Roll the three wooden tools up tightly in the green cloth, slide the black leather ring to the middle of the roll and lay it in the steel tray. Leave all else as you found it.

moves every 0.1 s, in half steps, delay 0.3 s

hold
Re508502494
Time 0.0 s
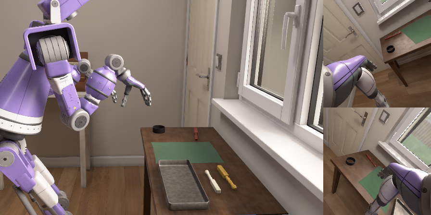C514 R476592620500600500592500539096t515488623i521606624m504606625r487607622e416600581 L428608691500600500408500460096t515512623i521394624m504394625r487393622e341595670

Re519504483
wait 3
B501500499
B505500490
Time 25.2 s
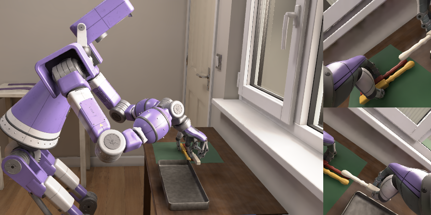C514 R542631563500600500599500511012t515533624i524559626m506560625r490544555e464604512 L537643612500600500401500489034t515482624i524432626m507434626r490460566e455612656

Lr500500497
Lt501483496r500500497
Lr500500497
Lr500500497
Lm500510496
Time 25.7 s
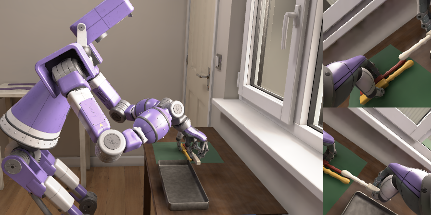C514 R542631563500600500599500511012t515533624i524559626m506560625r490544555e464604512 L537643612500600500401500489032t515480625i524432626m506434626r490460562e455612656

Lt501483497r500499497
hold
Li499507498
Rt502514496 Lr499499499
hold
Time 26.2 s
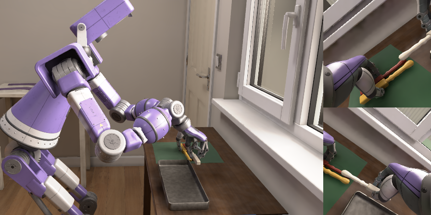C514 R542631563500600500599500511012t515533624i524559626m506560625r490544555e464604512 L537643612500600500401500489032t515480625i524432626m507434626r490459557e455612656

Lr499498499
hold
Lr500499500
hold
hold
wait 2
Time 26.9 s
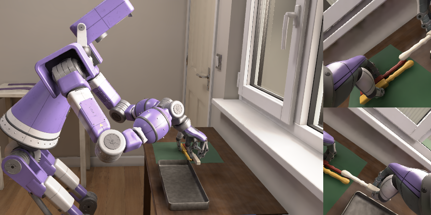C514 R542631563500600500599500511012t515532624i524559626m506560625r490544555e464604512 L537643612500600500401500489032t515480625i524432625m507434625r489457556e455612656

Lt500483497
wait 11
Lt501483496
hold
hold
hold
Lt501483497
hold
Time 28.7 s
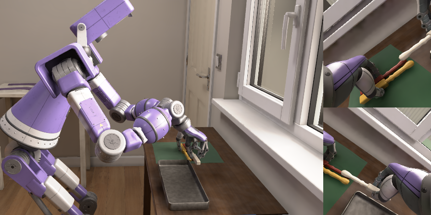C514 R542631563500600500599500511012t515532624i524559626m506560625r490544555e464604512 L537643612500600500401500489032t515480625i524432625m507434625r489457556e455612656

hold
hold
hold
hold
Lm499510496
Li500506499
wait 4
L500498500t501488498i499504499m500507497
L500496500t500496500i500501500m500502500
L500494500t500501500i500499500m500499500
L500492500t500501500i500498500m500499500
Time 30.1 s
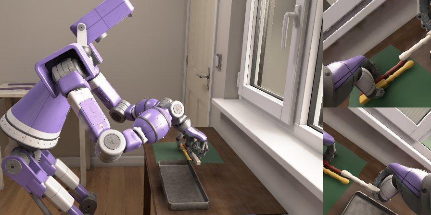C514 R542631563500600500599500511012t515532624i524559626m506560625r490544555e464604512 L537643612500600500401500489032t515481625i524432626m506434625r489457556e455612656

L500480500t500502500i500498500m500498500e510490506
R498500504 L498464502t500502500i500497500m500498500
R497500518 L494450510t500505500i500493500m500492500r500501502e515484516
R495502536 L485448523t500503500i500493500m500491500r500502506e509486528
R492500560 L470460547t500500499r501503507e490494548
